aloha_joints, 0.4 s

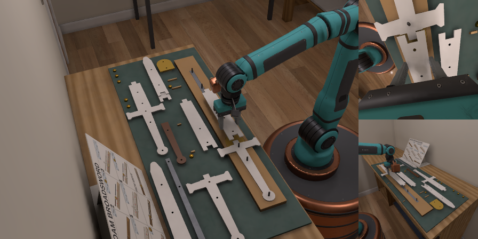R joints -17 -10 113 0 77 96, 525 137 71, 0 0 -100, 98 19 0, 55. Base. Camera 812 1183 1167, -7 -71 -70, -99 15 -5
[-0.289, -0.181, 1.974, -0.001, 1.349, 1.667, 0.50, 0.000, 0.000, 0.000]

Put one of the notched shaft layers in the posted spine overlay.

[-0.289, -0.178, 1.990, -0.001, 1.330, 1.668, 0.41, 0.000, 0.000, 0.000]
